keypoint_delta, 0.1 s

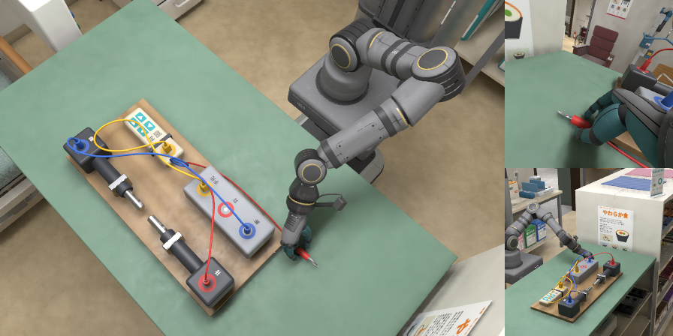R 126 979 209, 32 89 -32, -71 0 -71, 15, tips 13 20 104, 13 59 105, 6 36 62. Base. Camera 996, 1 92 39, 100 -1 0

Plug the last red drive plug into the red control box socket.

R500505500504501504498501498t500499500i500500500m500500500 B500500500
